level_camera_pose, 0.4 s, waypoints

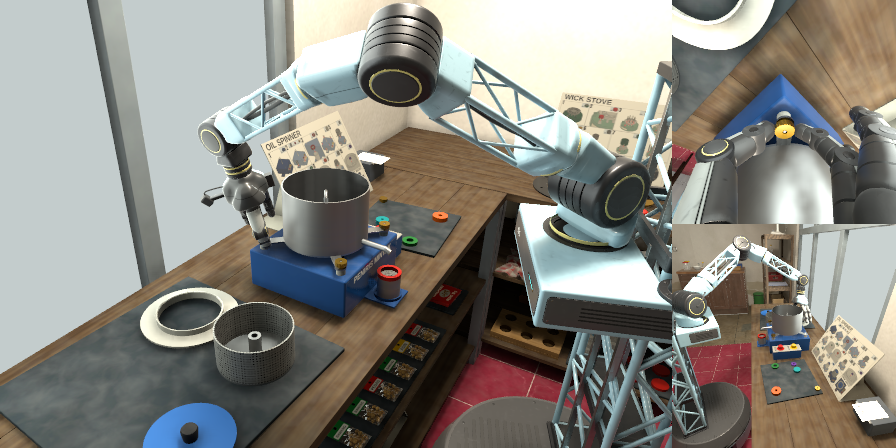R -168 609 1111, 23 96 14, -23 -9 97, 25, tips 0 -24 176, 30 94 177, 0 24 178, -30 94 176. Base. Camera 755, 1 46 89, 100 -1 0
R458652528523596514477491597025t500500500i500500500m500500500r500500500 B500500500

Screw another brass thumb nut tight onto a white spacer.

R458650528523596514477491597033t500494500i500520488m500504500r500521489
